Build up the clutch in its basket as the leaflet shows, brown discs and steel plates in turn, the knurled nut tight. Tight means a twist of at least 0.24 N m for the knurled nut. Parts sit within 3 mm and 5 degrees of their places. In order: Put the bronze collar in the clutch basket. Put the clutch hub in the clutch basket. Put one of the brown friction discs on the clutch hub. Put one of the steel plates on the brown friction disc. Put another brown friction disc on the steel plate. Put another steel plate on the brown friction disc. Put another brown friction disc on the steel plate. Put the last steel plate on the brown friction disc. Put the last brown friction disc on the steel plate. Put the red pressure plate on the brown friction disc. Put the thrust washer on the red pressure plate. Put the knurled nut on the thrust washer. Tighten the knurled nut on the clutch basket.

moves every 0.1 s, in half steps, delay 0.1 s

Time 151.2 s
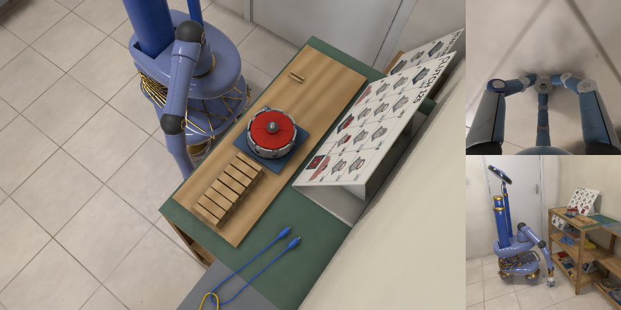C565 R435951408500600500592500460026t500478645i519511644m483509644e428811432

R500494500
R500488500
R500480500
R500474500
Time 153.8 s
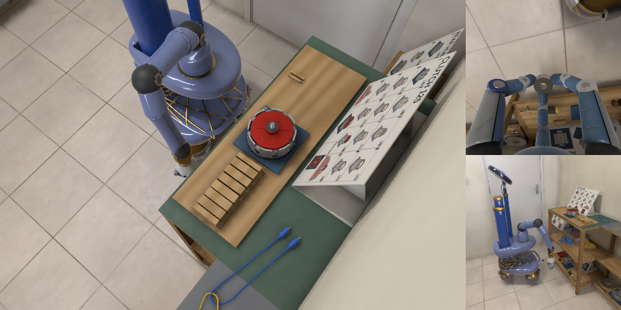C565 R435878408500600499597500523026t500478645i520510645m484508643e416742438

R500392498502468500500
R500392500502468498500
R500392500502470498500
R498392498502470498500e473450564
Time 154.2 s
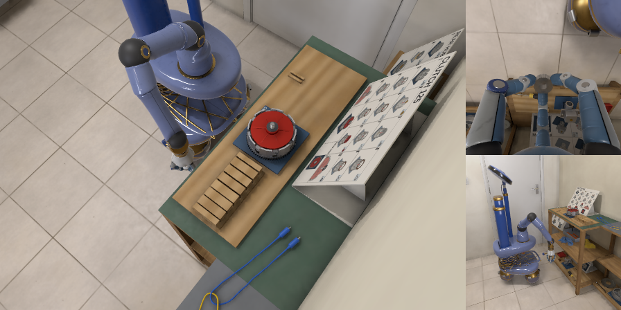C565 R435857408500600500590500543026t500478645i520510645m484508643e412731448

R500392498502470498500e477454565
R500392500502470498500e488456563
R500392500502468498500t499512495i493494496m508491495e495458560
R500394498500470498500e498462555
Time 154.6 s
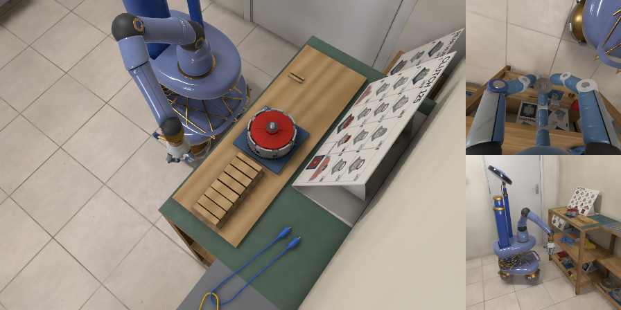C565 R435833408500600500578500563026t500478645i520510645m484508643e408719462

R500402498500472498500e501470549
R500420500502478500500e502478537
R500442500502484500500e501486525
R500470498502490498500e500494510
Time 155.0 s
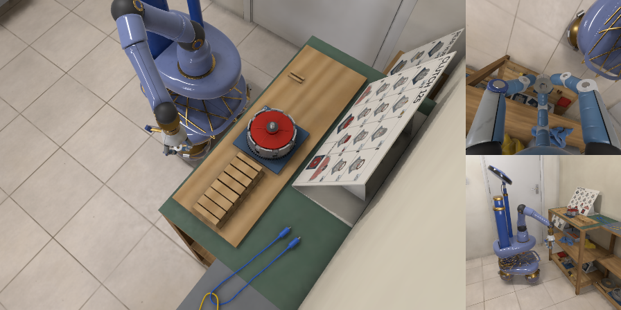C565 R435813408499600500563501578026t500478645i520510645m483508643e409711475

hold
hold
hold
hold
R500496500
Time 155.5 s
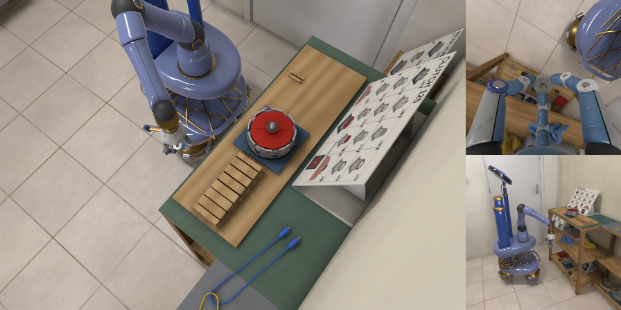C565 R435812408500600500562500579026t500478645i520510645m483508643e409711475

R500490500e500490502
R500482500e500482500
R500478500e500476500
R500472500t499512495m507490496e500472500
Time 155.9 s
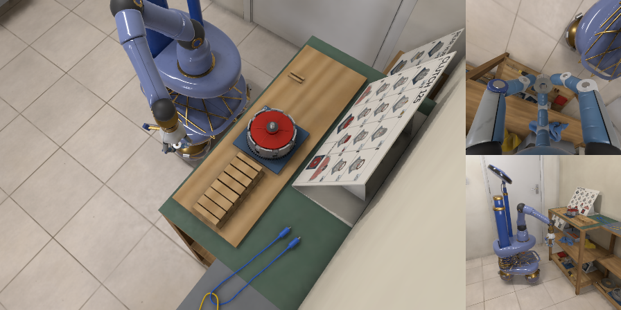C565 R435809408500600500562500579026t500478645i520510645m483508643e409709475

R500466500e500466502
R500460500e500462502
R500454500e501458504
R500452500e501458504
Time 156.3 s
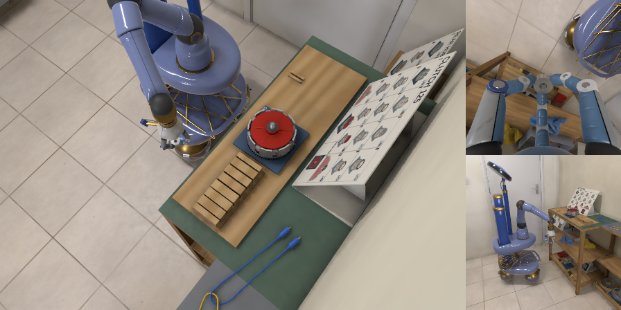C565 R435801408500600500562500578026t500478645i519511645m482507644e409702475

R500456500e502460502
R500460500e500460500
R500460500t499512495m509492495e500460500
R500460500e500460500
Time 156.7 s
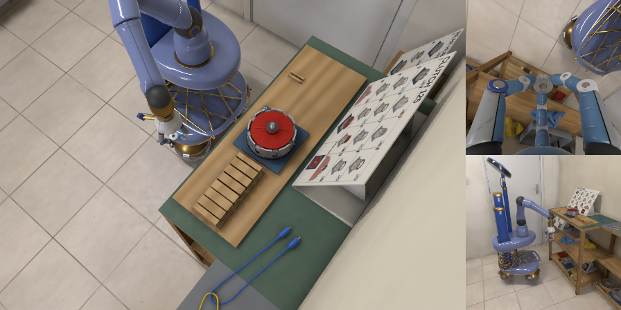C565 R435791408500600501562500579026t500478645i519511645m482507644e409693475

R500460500e500462500
R500462500e500462500
R500460500e500460500
R500458500e500460500
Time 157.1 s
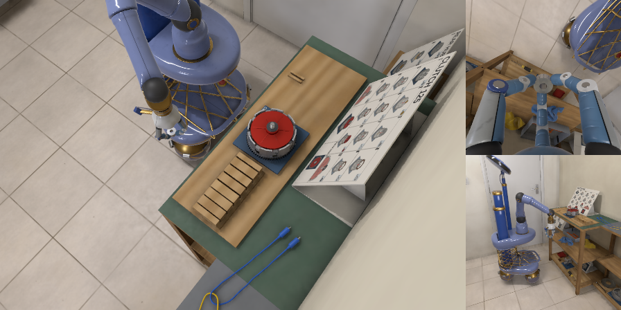C565 R435782408500600500562500579026t500478645i519511645m482507644e409684476

R500460500e500460500
R500464500e498462500
R500458500e500460500
R500458500e500458502
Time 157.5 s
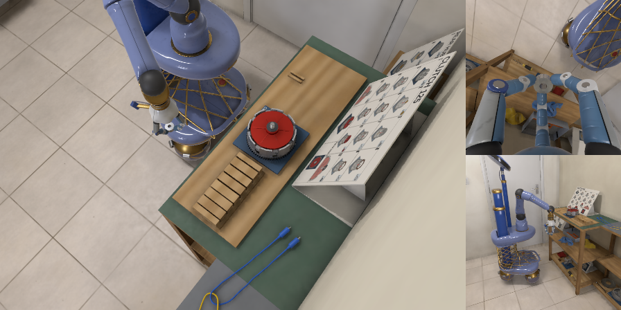C565 R435772408500600501562500579026t500478645i519511645m482507644e409673476

R500460500e500460500
R500462500e500462500
R500462500e500462500
R500462500t499512495i494493497m509493495e500460500
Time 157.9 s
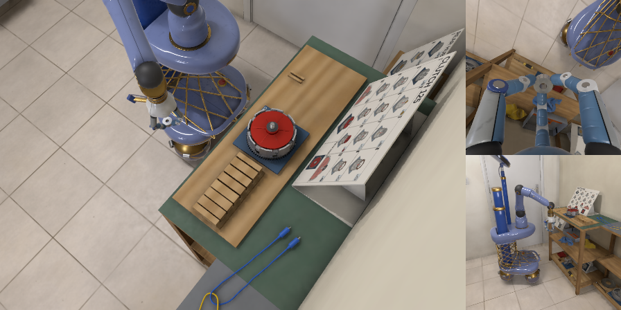C565 R435764408500600500562500579026t500478645i519511645m482507644e409666476

R500458500e500458502
R500456500e500458502
R500460500e500460500
R500462500e500462500
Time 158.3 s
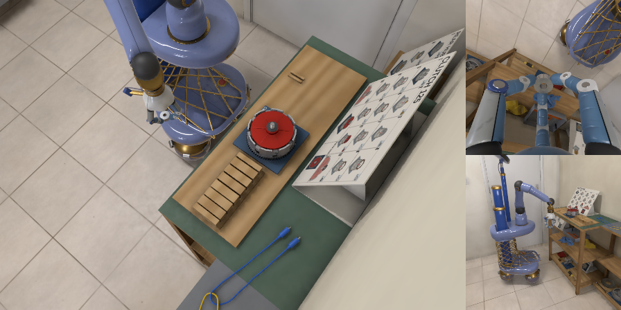C565 R435754408500600500562500579026t500478645i520510645m483508644e409655476

R500462500e500462500
R500458500e500460502
R500460500e500460500
R500458500e500460500
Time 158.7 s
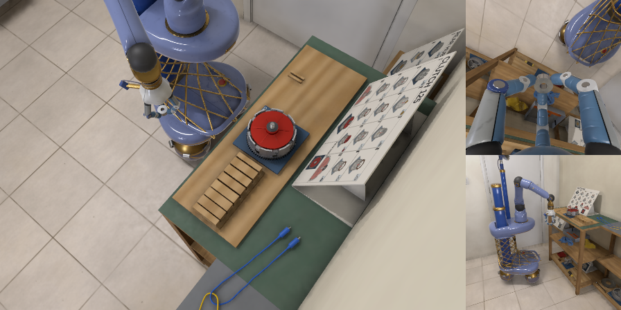C565 R435747408500600500562500579026t500478645i520510645m483508644e409648476

R500460500e500460500
R500462500e500460500
R500460500e500460500
R500458500e500460500
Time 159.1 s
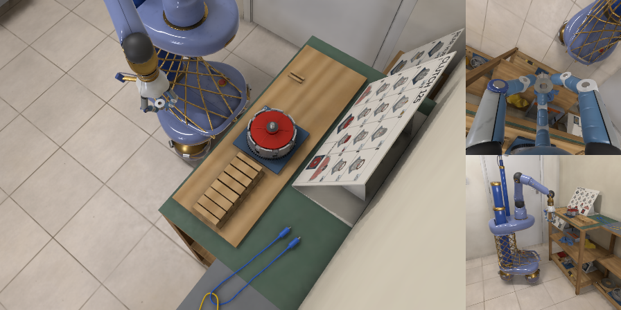C565 R435738408500600500562500579026t500478645i520510645m483508644e409639476

R500460500e500460500
R500460500e500460500
R500460500e500460500
R500460500t499511495i493493496e500460500
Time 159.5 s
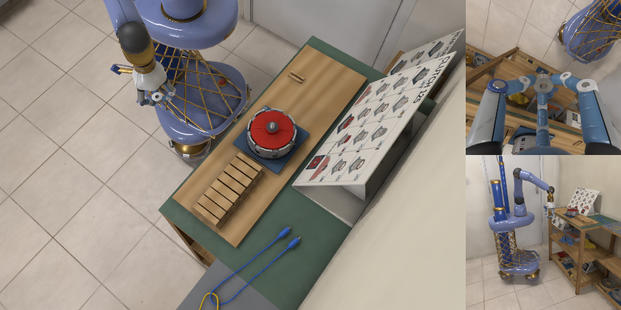C565 R435729408500600501562500579026t500478645i520510645m483508644e409630476

R502460500e500460500
R502460500e500460500
R500458500e500460500
R500462500e498460500
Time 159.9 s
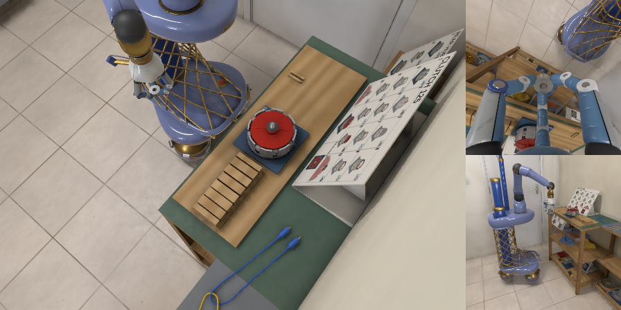C565 R435720408500600500562500579026t500478645i520510645m483508644e409621475

R500466500e497462497
R500472500e497466495
R500480500e500476498
R500486500e500486500
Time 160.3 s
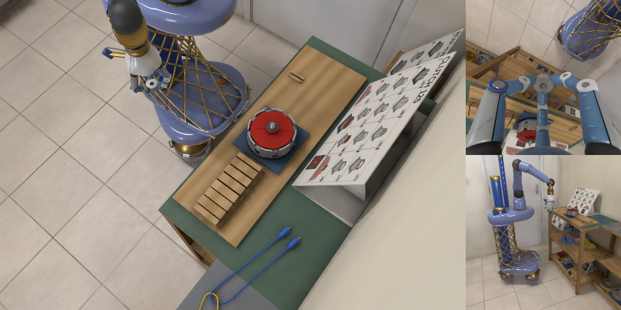C565 R435713408500600500562500579026t500478645i520510645m483508644e409612475

hold
hold
R504498499
R525498491500490500500
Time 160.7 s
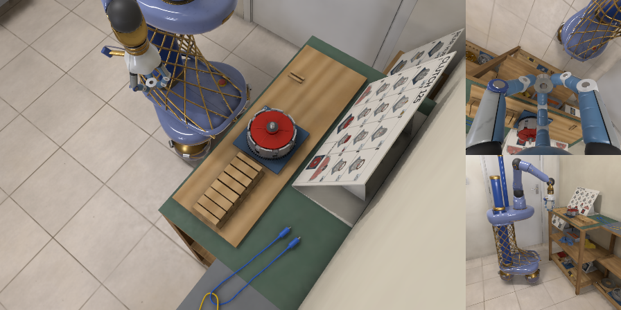C565 R435712408500600501562500579026t500478645i520510645m483508644e409611475

R547500484500478500500
R569500477500468500500
R584500472498462500500
R591502469498458500500
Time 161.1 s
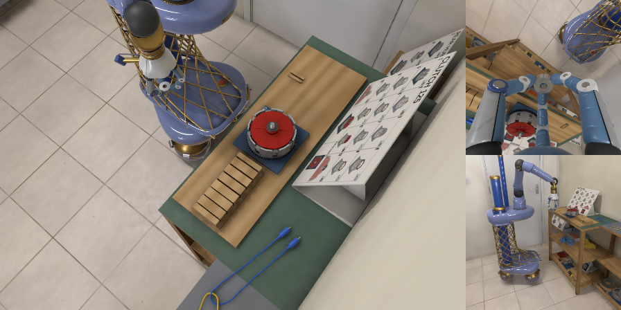C565 R450712403500600500542500591026t500478645i520510645m483508644e412615466

R591502467500458500500
R591502469500460500500
R593502470498458500500
R593502470498458500500e538538443
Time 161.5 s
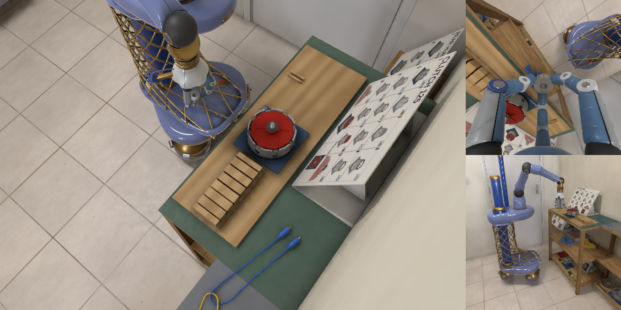C565 R468713397499600501515500599026t500478645i520510645m483508644e417620456

R591502469500458498500
R591504469500458498500
R591506469498458500500
R591508469498460500500
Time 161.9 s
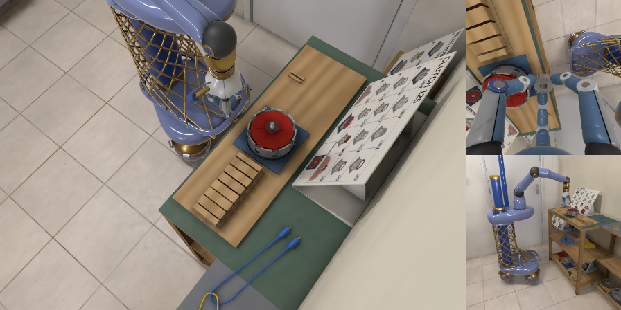C565 R491714390500600501478499598026t500478645i520510645m483508644e431631440

R591510471498460500500
R588512473498460500500
R580510473498464500500
R563508477498470500500
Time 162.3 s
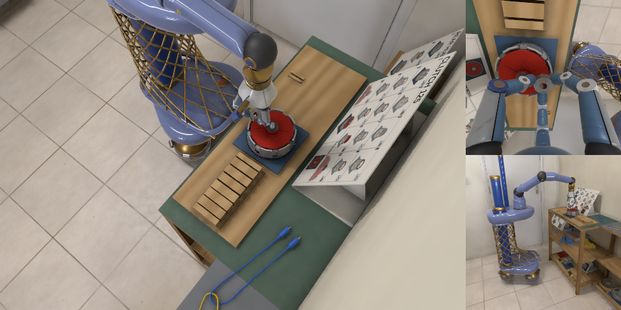C565 R508716384499600501453499588026t500478645i520510645m483508644e444639434

R542506485498480498500
R520502492498490498500
hold
hold
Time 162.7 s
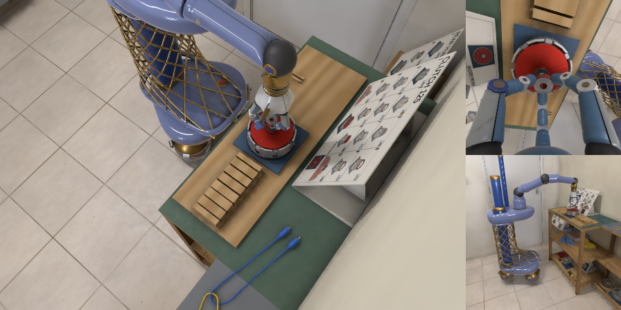C565 R516717381500600501442499581026t500478645i520510645m483508644e453645432

R500498500
hold
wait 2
R502508500
R504518499e499516494
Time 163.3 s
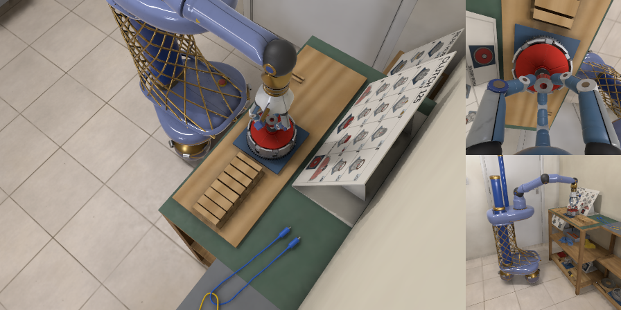C565 R516717381500600500442500581026t500478645i520510645m483508644e453645432

R504520499
R500518500
R500512502
R500504500
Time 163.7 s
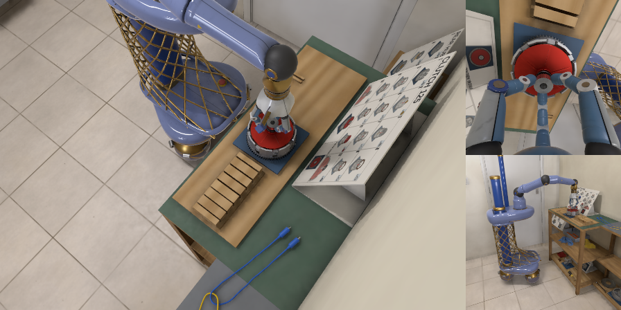C565 R517721381500600500442500581026t500478645i520510645m483508644e453648431

hold
hold
R500498500500516500500t499515493i486489492m514489491
R500500500500536500500t499516492i484489491m516489490
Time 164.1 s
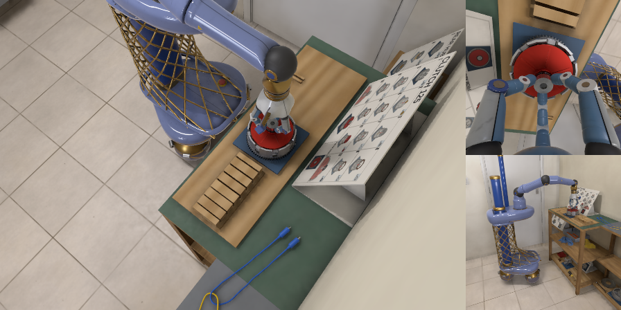C565 R517722381500600500442500581026t500478645i520510645m483508644e453648430

R500500500498564500500t499517492
R502500498498592500500t499517492
R502498498500602500500t499516492
R500498498500604500500t499517492e513488507
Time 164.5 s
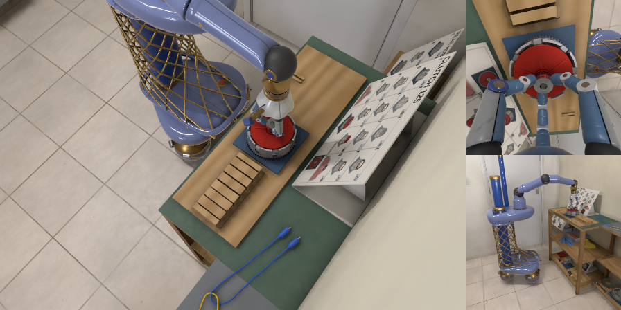C565 R517722381500600500486500599025t500478645i520510645m483507644e455645432

R500498498500606502500t499517492
R500498498498604502500t499517492
R500498500498604500500t499517492m516489490e508488508
R498498500500606500500t499516492
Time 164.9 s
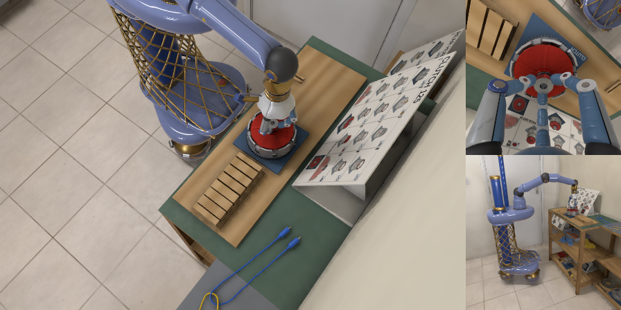C565 R517722381500600500562500578025t500479645i520510645m483508644e458642434

R498498498500604500500t499516492
R500500500498604500500t499517492i485489492
R498500500498604500500t499517492
R498498500500604500500t499517492m517488490e510490509
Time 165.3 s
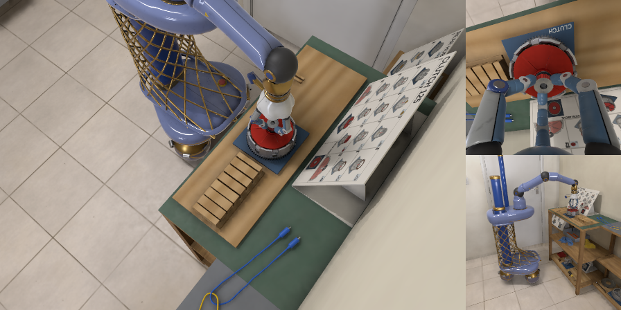C565 R517722380500600500600500508025t500479645i520510645m483508644e461640436

R498498500500604500500t499517492
R498498500498606500500t498517492
R500498502498604500500t498517492
R500500502500604500500t498517492i485489492
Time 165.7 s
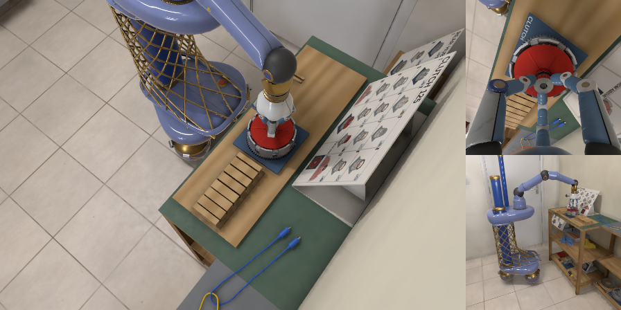C565 R517722380500600500574500433025t500479645i520510645m484508644e464637438

R500500502500606500500t498517492e514492509
R500498502498606500500t498517492m517488489
R500498502498604500500t498517492
R502498502498604500500t498517492
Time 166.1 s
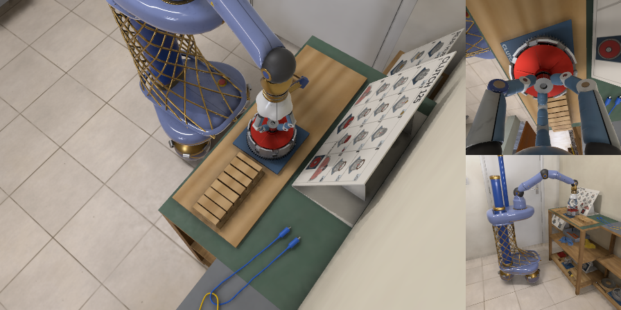C565 R516722380500600500502500400025t500479645i520510645m484508644e468635440

R502500502500604500500t498517492e516496510
R502500502500604500500t498517492
R502498500498606502500t498517492
R502498502498604502500t498517492
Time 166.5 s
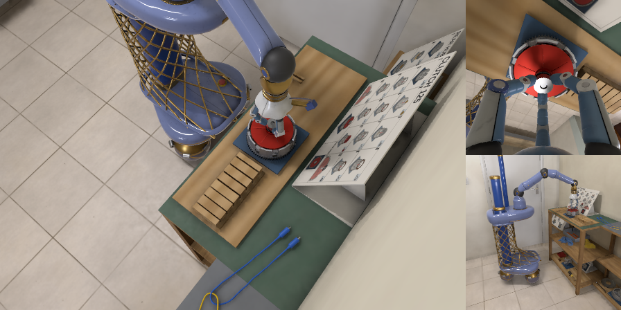C565 R516723381500600501429501430025t500479645i520510645m483508644e472633443

R502498502498604500500t498517492i486490492
R502500500498604500500t498516492e517498508
R504500501500604500500t498517492
R504500501500598500500t498516492
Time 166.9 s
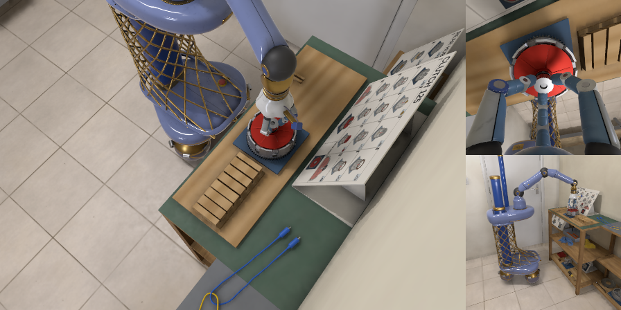C565 R516722381500600500401500514025t500479645i520510645m484508644e477632446

R502500500498560500500t498516492
R500498500500520500500t498516492
Rt498516492
Rt498516492
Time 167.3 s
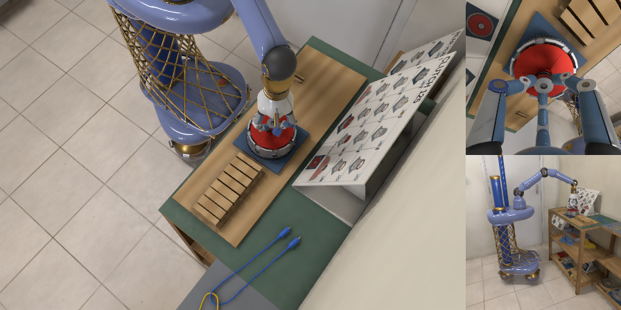C565 R517722381501600500413500549025t500479645i520510645m484508644e479632447

R500500500500500502500t499512494i488492494m513490492
R500500500498502502500t500504498i496497498m505497498
Rt500499500i501500500m499500500
R500500498500490500500t500499500i501501500m499501500
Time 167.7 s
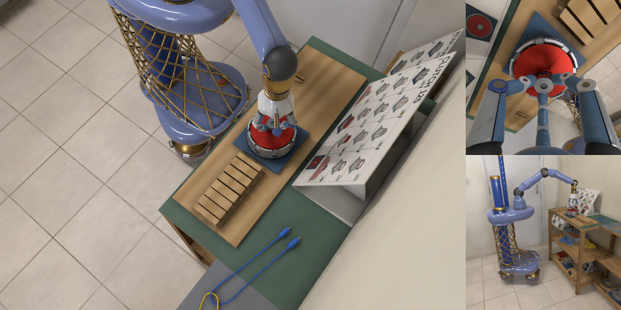C565 R517723381500600500413500550026t500478645i520511645m484508644e479632448

R501500496502472500500t500499500i501501500m498501500
R498500498502440500500t500498500i502501500
R498500500500410498500t500495500i504502500m495503500
R498498500500396498500t500494501i504503501m493505501e474500486
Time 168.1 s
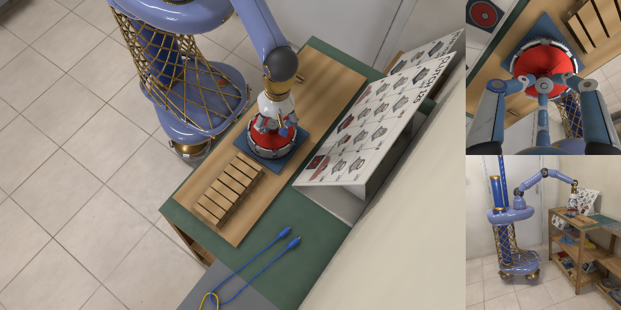C565 R517723381499600500404499527031t500477645i522512645m481510645e478633446

R500498500502394500500t500495501m493505501
R500500498502392500500t500497501m496503501
R500500500502394500500t500498501
R500500500500396500500m499501501
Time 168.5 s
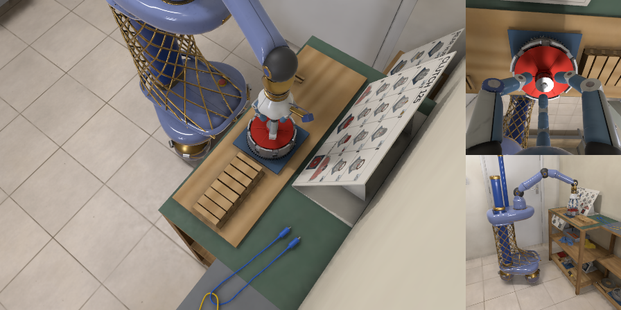C565 R517722381500600500415500448043t500471646i526515646m474515646e474633444

R500500500500396498500i501501500e477504484
R500500500502394500500
R498500500502394500500
R500500500502394500500
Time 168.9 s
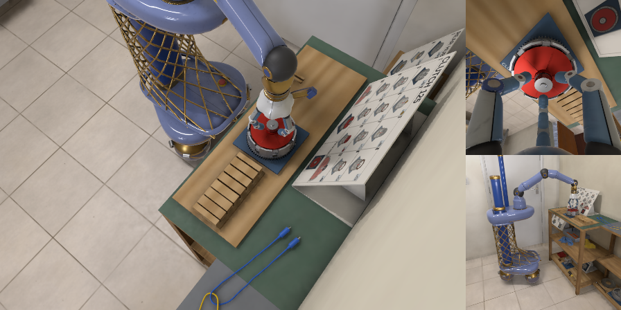C565 R517722381500600500491500400046t500469647i527516646m473516647e468635441

R500500500502394500500
R500500500502394500500e479514485
R500500500502394500500
R498500500502396500500
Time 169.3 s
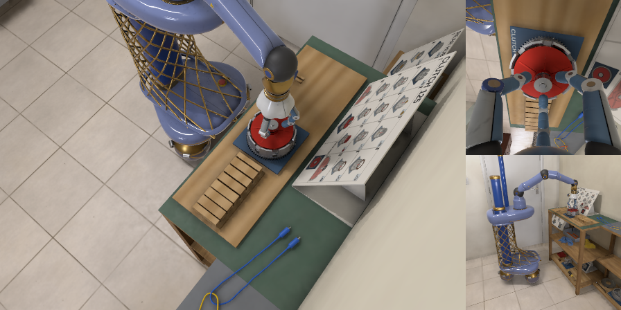C565 R517722381500600500567500426046t500469647i527516646m473516647e464637438

R500500500502394500500
R500502500502394500500
R500500500502394498500e480514487
R500500500502394498500
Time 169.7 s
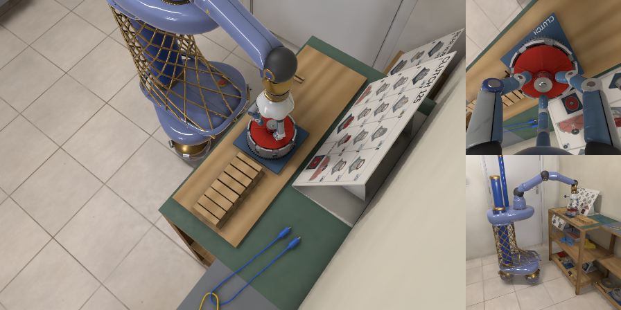C565 R517723381500600500599500488046t500469647i527516646m473516647e462639436

R500500500500394500500
R500500502500394500500
R500500502502394500500e484518488
R500500500502394500500
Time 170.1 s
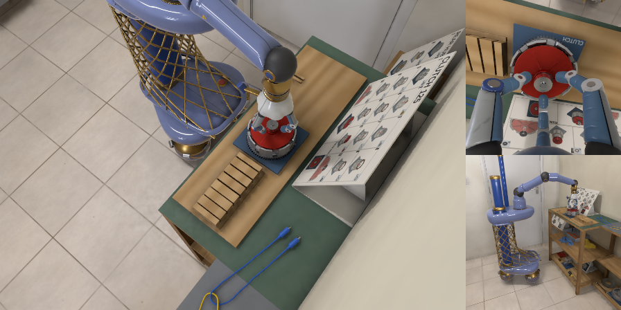C565 R517722381500600500569500572046t500469647i527516646m473516647e457643433

R500500500500392500500
R500500500500392500500
R500500500502402500500e488520491
R500502500502440500500
